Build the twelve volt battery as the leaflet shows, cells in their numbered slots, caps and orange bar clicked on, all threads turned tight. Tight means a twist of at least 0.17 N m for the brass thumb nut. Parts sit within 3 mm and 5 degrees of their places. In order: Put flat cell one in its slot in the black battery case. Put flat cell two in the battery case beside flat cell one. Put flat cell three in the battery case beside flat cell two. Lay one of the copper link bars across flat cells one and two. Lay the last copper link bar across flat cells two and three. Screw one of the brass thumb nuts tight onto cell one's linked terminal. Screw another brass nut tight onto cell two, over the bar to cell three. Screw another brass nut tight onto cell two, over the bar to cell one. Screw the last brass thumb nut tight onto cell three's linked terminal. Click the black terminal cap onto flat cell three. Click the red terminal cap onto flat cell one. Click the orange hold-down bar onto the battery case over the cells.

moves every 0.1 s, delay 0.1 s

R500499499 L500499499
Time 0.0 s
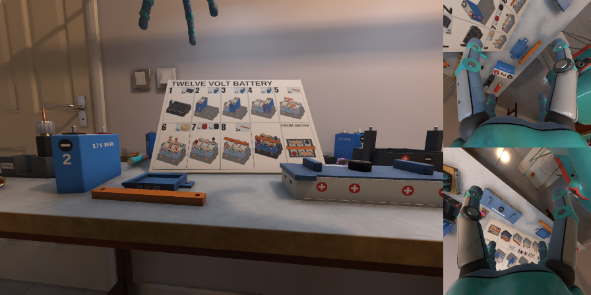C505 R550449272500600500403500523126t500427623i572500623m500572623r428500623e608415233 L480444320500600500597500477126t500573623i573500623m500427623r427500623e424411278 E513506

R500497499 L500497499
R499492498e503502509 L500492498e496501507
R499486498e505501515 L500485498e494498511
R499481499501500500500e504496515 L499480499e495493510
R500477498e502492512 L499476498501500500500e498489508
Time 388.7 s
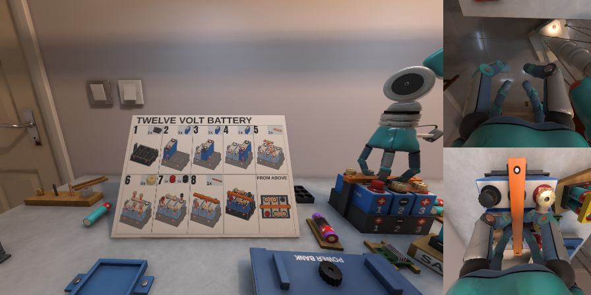C514 R601539330500600500426500433022t500484622i519500622m500519622r483500622e629442279 L400497241500600500571500570033t500523623i523500623m500477623r477500623e370456176 E468514

hold
R500499499
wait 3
Rt500523485i466500476m500467477r533500476
Rt500507496i489500495m500489495r511500495
Rt500499500i501500500m500501500r499500500
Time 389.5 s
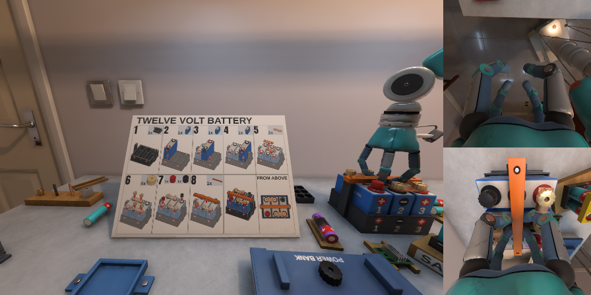C514 R601539330500600500426500433024t500482622i519500623m500519622r483500622e629442279 L400497241500600500571500570033t500523623i523500623m500477623r477500623e370456176 E468514

Rt500498500i502500500m500502500r498500500
Rt500498500i503500500m500503500r497500500
Rt500496500i504500500m500504500r495500500
Rt500493500i506500500m500507500r493500500
Rt500493500r492500500
Ri503500500m500502500r496500500
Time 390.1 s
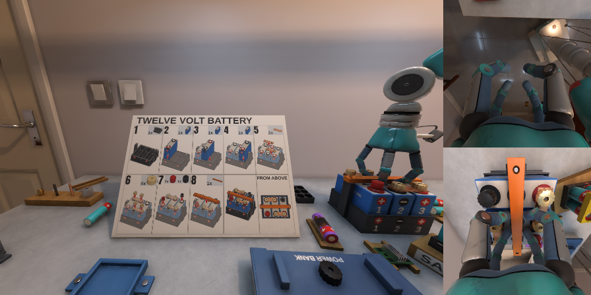C514 R601539330500600500426500433037t500476623i525500623m500526622r476500622e629442279 L400497241500600500571500570033t500523623i523500623m500477623r477500623e370456176 E468514

Rt500499501m500500501r499500501
R500496500
R500488500
R500477499
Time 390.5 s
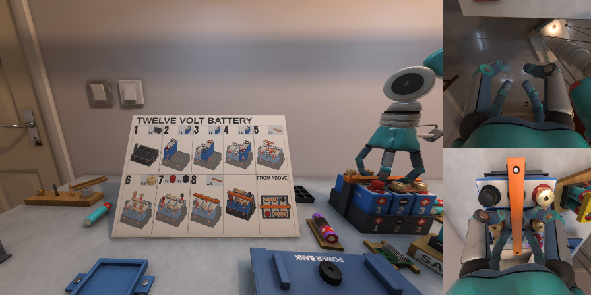C514 R601539330500600500426500433041t500473623i527500623m500527623r473500623e629442279 L400497241500600500571500570033t500523623i523500623m500477623r477500623e370456176 E468514

R501462499
R501449499
R503440499500499500500
R503437498
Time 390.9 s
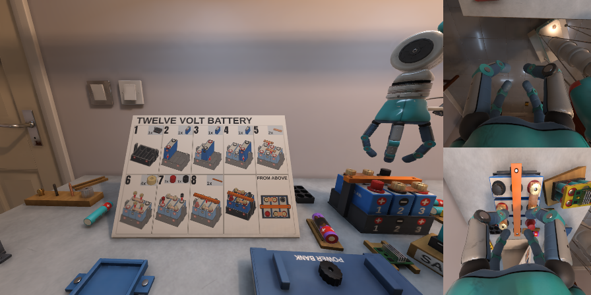C514 R601524330500600500426500433040t500473623i527500623m500527623r474500623e629437271 L400497241500600500571500570033t500523623i523500623m500477623r477500623e370456176 E468514

R500440500500499500500
R498448502
R498463502500501500500
R498478500
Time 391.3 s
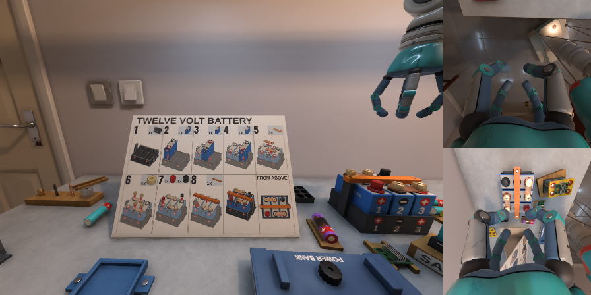C514 R601497330500600501427501432040t500473623i527500623m500527623r474500623e628433263 L400497241500600500571500570033t500523623i523500623m500477623r477500623e370456176 E468514

R499489499
hold
R501499500
hold
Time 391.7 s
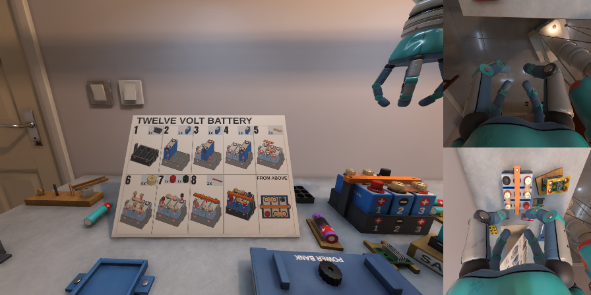C514 R601493330500600501426501433040t500473623i527500623m500527623r474500623e628433263 L400497241500600500571500570033t500523623i523500623m500477623r477500623e370456176 E468514

hold
hold
hold
hold
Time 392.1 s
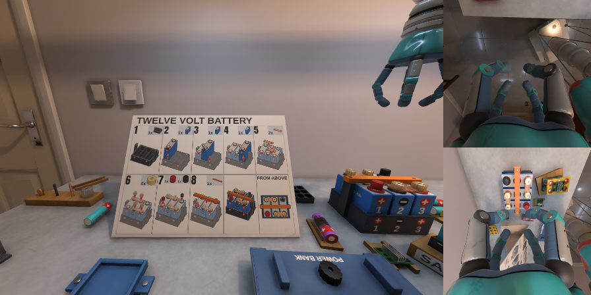C514 R601493330500600501426500433040t500473623i527500623m500527623r474500623e628433263 L400497241500600500571500570033t500523623i523500623m500477623r477500623e370456176 E468514

hold
hold
hold
hold
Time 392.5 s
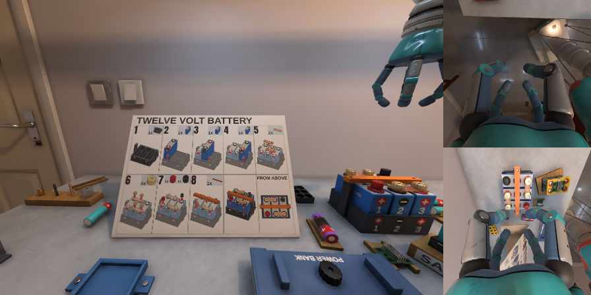C514 R601493330500600501426500433040t500473623i527500623m500527623r474500623e628433263 L400497241500600500571500570033t500523623i523500623m500477623r477500623e370456176 E468514

done
